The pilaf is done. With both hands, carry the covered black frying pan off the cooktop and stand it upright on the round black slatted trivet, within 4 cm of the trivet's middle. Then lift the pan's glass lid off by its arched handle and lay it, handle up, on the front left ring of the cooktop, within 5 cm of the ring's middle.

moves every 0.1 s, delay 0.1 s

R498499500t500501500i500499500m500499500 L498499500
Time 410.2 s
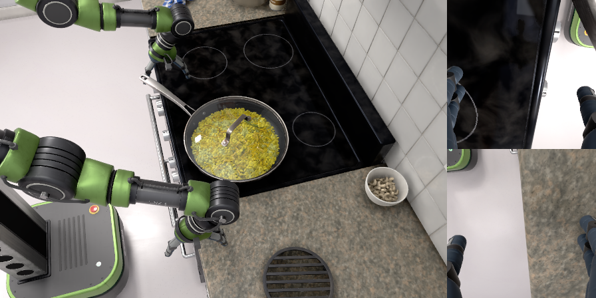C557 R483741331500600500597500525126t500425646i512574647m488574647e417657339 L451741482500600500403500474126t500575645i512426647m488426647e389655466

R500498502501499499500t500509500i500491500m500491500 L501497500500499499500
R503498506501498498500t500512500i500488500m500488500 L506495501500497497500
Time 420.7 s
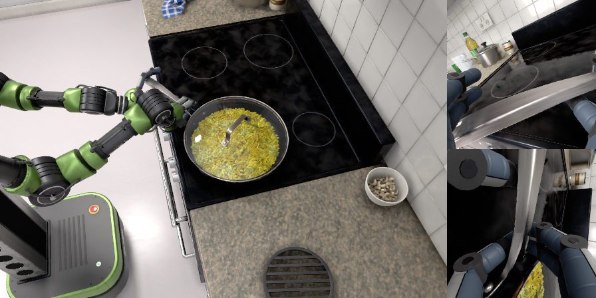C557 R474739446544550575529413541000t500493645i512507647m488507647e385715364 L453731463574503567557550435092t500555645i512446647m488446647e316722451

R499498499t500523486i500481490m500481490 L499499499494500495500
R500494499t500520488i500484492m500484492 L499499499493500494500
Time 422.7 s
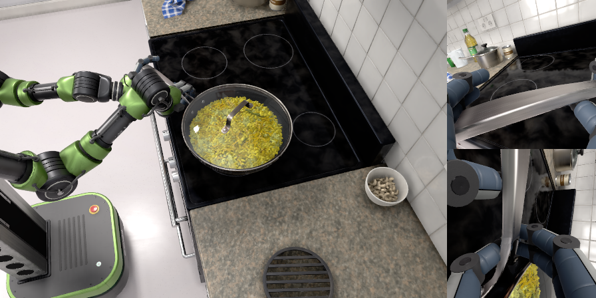C557 R474720445544549575530413540000t500490646i512496642m488496642e389712366 L453715462575505566560536429088t500555645i512455647m488444645e316722451

R498489497 Lt500495500m500506501
R499489494 L499499501i500498500
R501489490499500500500 L501499497t500495501
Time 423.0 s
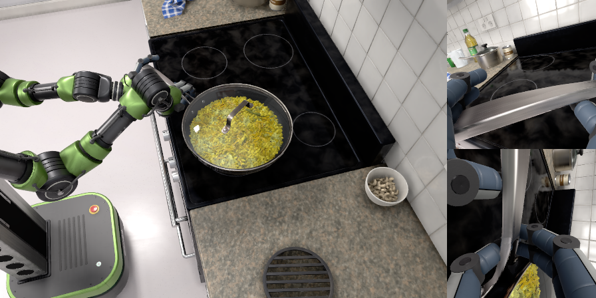C557 R475720445544549575529413539000t500490646i512496642m488496642e389712366 L453715462575505566560536429091t500555645i512452647m488443646e316722451

R505489482499501500500 L505499489491500488500i500499500
R508490475 L509499483491501488500t500496501i500499500
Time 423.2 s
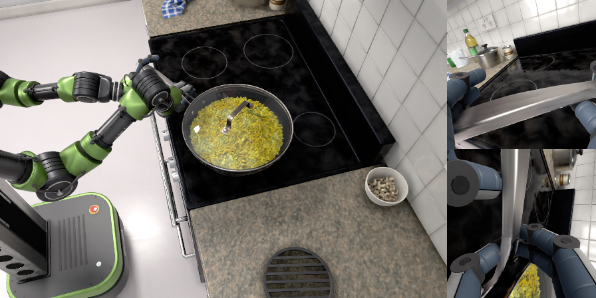C557 R475720444544549575529413539000t500490646i512496642m488496642e389712366 L454715461575505566561536429091t500556645i512452647m488444645e317722451

R512490467499502500500 L514499476491501488500
R515490460499503500500 L517499469491502488500
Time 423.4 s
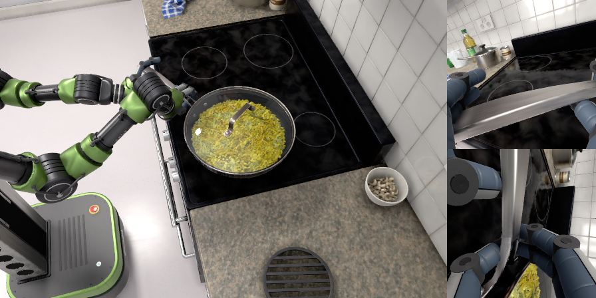C557 R477720441545549575530413539000t500490646i512496642m488496642e389713365 L455715458575505566560536429091t500556645i512451647m488444645e319722450

R518489454499503500500 L521499463491502488500t500498501i500495500m500503502
R520489449498504500500 L523499458490503488500
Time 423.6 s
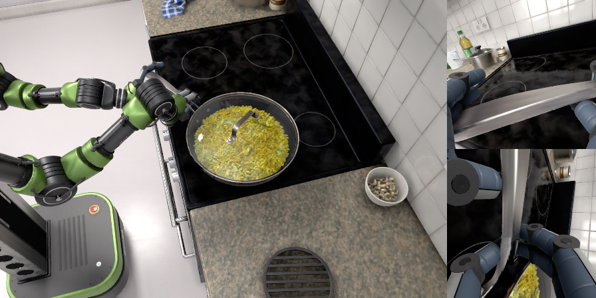C557 R480720435546549574530413538000t500490646i512496642m488496642e390713363 L458715452576506565559536428092t500556645i512451647m488444645e323723450

R522489446498504500500t500529483 L525499456490503488500
R522489445498504500500 L526498455491503488500t500496500i500499500m500506501
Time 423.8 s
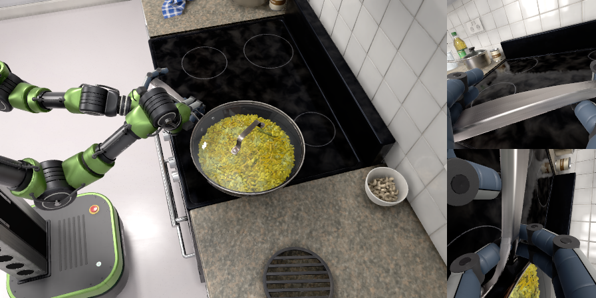C557 R484720427548549573531413538000t500490646i512495642m488495642e390713360 L463715444577506563557536426095t500557645i512448647m488442646e328723448

R522489445499504500500 L526498455492503488500t500492500i500504500m500509501
R522489446499504500500 L526497455492504488500t500487500i500508500m500512501
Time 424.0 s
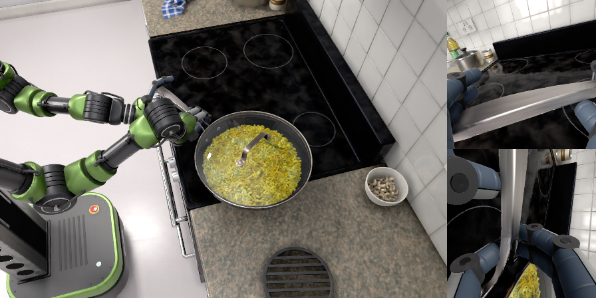C557 R488720418549549572532413537000t500490646i512495642m488495642e392713357 L468715436579507561556535424095t500557645i512447647m488442646e334722446

R521489446498504500500 L526496455493504488500t500485501i500509500m500514501
R521489446498504500500 L526496455493504489500i500507500m500513501
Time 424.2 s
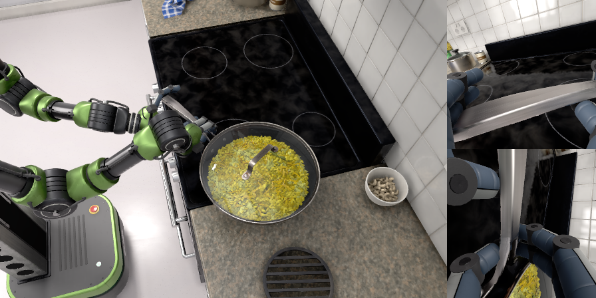C557 R493720408551548571533413536000t500490646i512495642m488495642e393713354 L473715427580507559554534423092t500556645i512450647m488443646e340721442

R522489446498504500500 L526495455493503489500t500490501i500502500m500511501
R522489446498504500500 L526495456493503489500t500492501i500499500m500509502
